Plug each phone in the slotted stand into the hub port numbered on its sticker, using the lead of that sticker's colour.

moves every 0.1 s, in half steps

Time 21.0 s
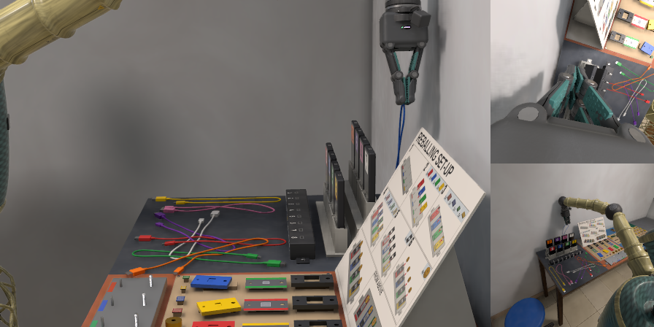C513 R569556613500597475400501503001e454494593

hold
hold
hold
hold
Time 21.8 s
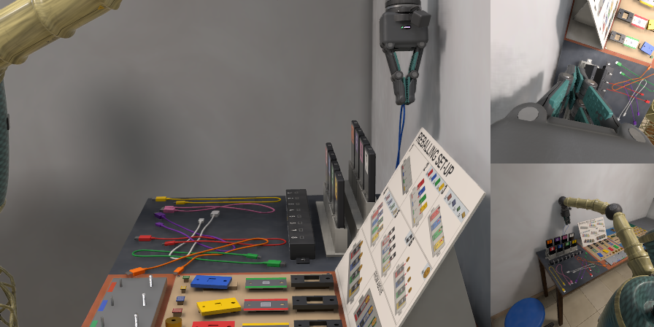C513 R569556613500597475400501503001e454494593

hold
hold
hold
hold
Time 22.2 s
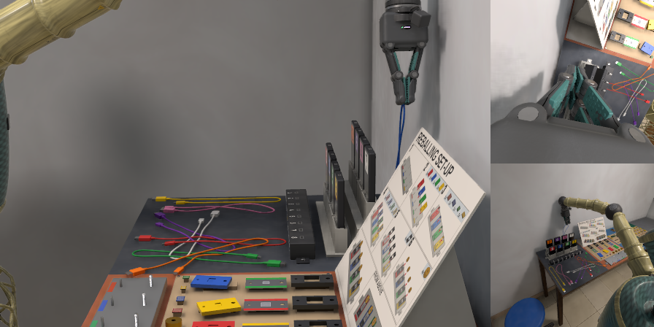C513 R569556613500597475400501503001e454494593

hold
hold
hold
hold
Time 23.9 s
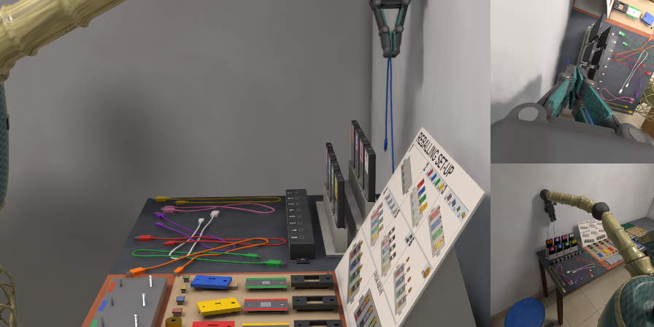C513 R569539658499597475400500503001e459490624

R498494611500498500500
R494494609
R492494610502496500500e504516579
R486496609502492500500e502514569
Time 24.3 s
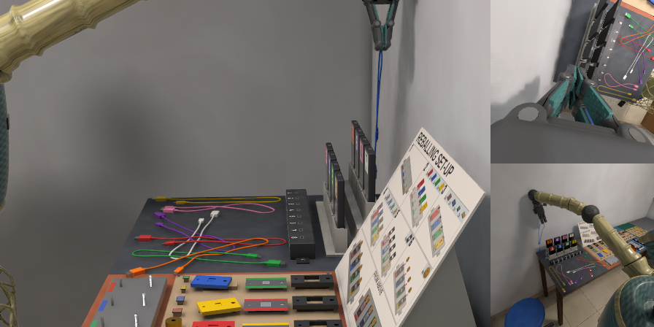C513 R569538682499597475400500501001e461493643

R475498605502488500500e494500552
R454498593504480499500e484472511
R433496579506474499500e478452474
R417498554506470501500e474442442
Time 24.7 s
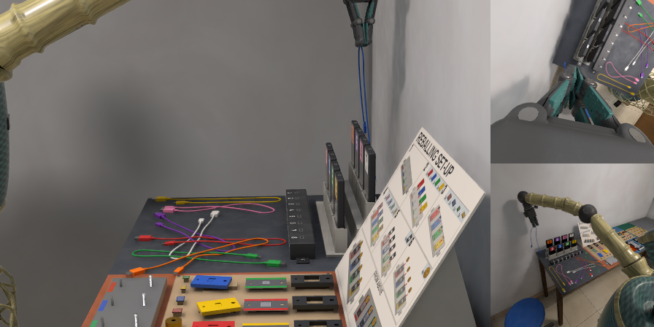C513 R560538703503597477401500487001e458489648

R409498535507466503500e472442424
R410500519509464502500e472450416
R410500510509462502500e474460415
R411500502507462505500e477470417
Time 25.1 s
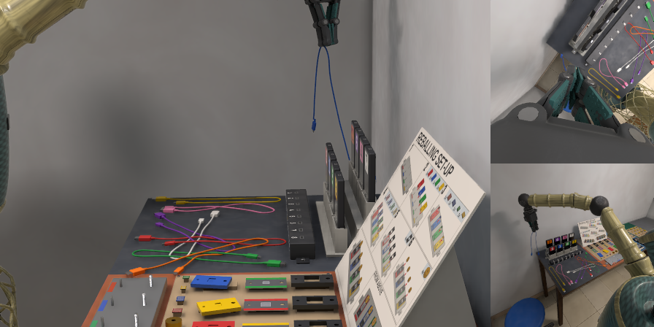C513 R540538709508598483408501461001e452477631

R413500495507462507500e478478421
R420500490507462507500e480486422
R427500484507462507500e483494426
R432500479506462507500e485500428
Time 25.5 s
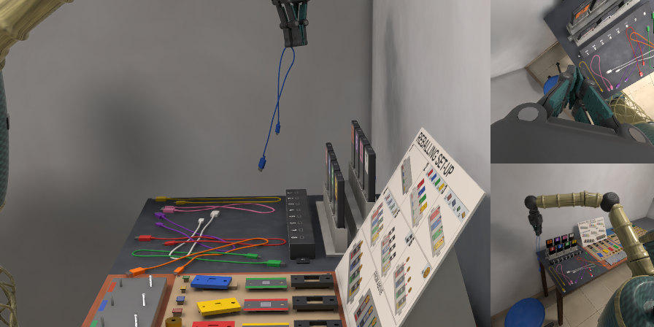C513 R523538708509599490423501437001e448473615

R439502474506462507500e487506429
R446502468506462507500e490510431
R452504463504462507500e490516431
R456506454504462507500
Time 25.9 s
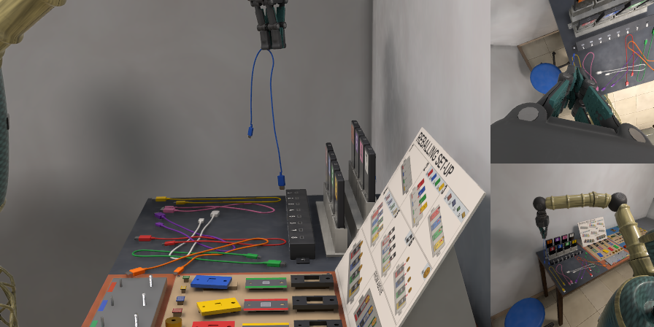C513 R511539702507600496444500417001e445475600

R460510443504462507500
R462514426504462507500
R463520412502466508500e480538404
R472532402502474508500e478546402
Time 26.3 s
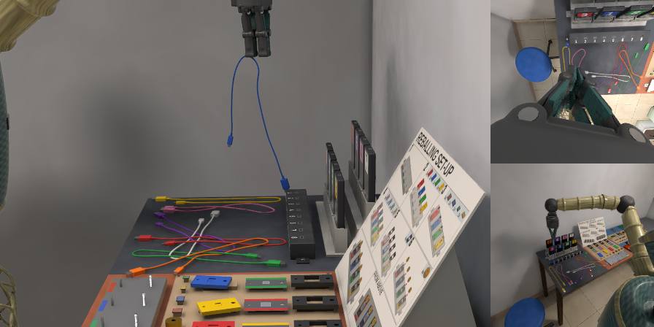C513 R502542687503600499468500405001e440481582

R481544400501480506500e475548407
R489554404499486504500e474548415
R492562412498492502500e476550423
R497572417498496502500e478550431
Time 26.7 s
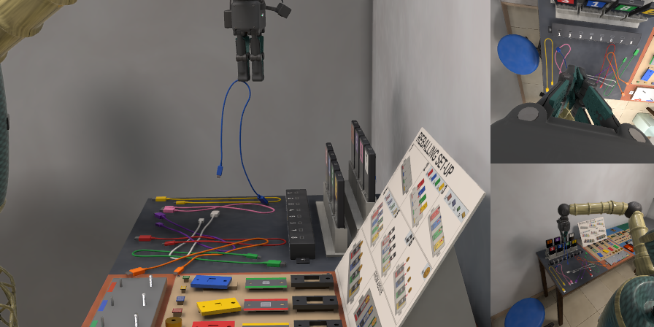C513 R499553666501600500479500402001e435491563

R502578422500496502500e479550439
R505582425e480552445
R506584429e482552451
R506584431e482550455
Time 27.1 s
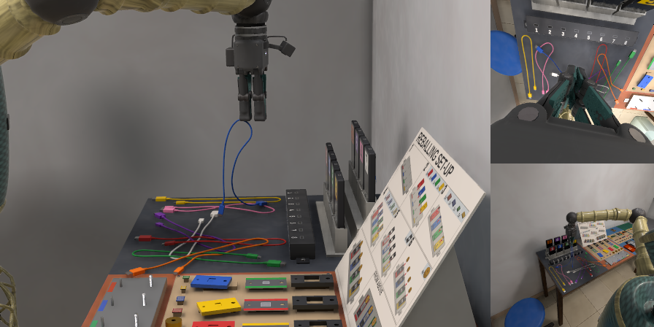C513 R500571649500600501481501402001e430503550

R509582433e481548457
R509584433e479546459
R509586433e480548461
R509584433e481548465
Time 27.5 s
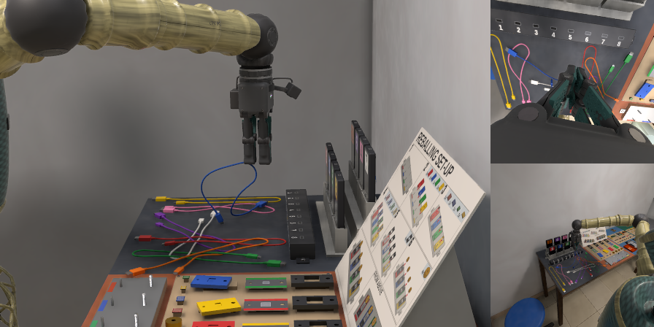C513 R502590634500600501481501402001e426514541

R509586433e479546466
R509584433e479544470
R509584433e480544471
R508576441
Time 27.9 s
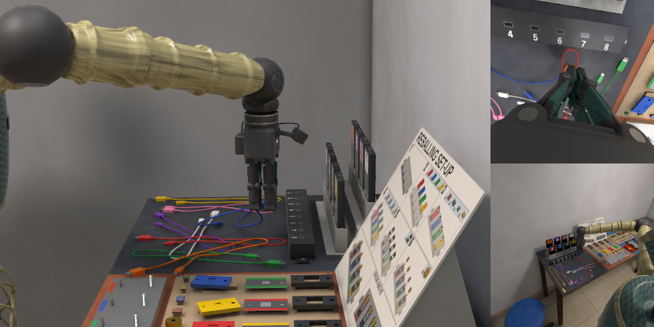C513 R504609619500600501481501402001e421524535

R506570450
R503550467
R500534480
R500516492
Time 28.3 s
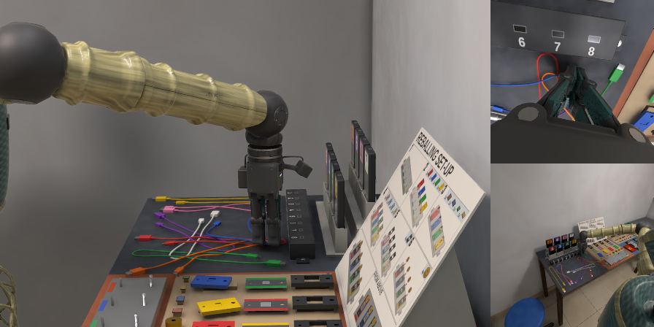C513 R505621610500600501481501402001e419528532

R500508498
hold
hold
hold
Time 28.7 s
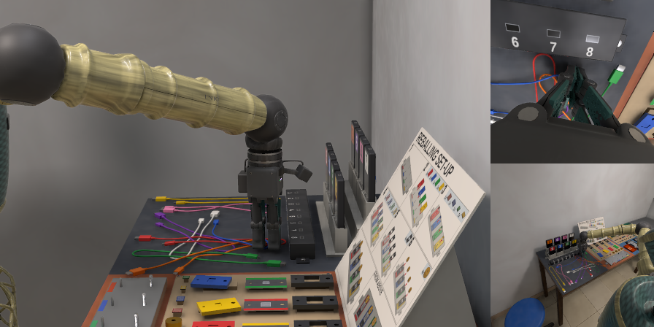C513 R505622610500600500481500402001e419528532

R500498502500500500519
hold
hold
hold
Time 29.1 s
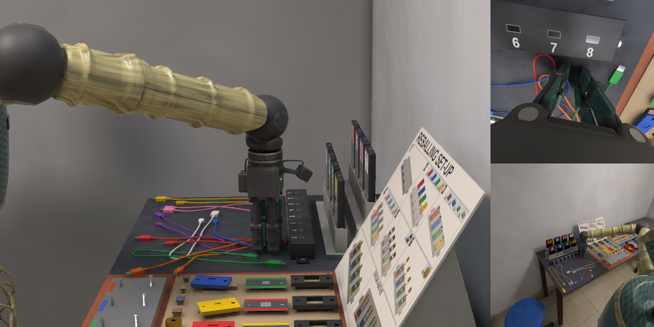C513 R505622610500600500481500402021e419528532

hold
hold
R499486504500502500500
R498472513501506504500
R498464529502516508500
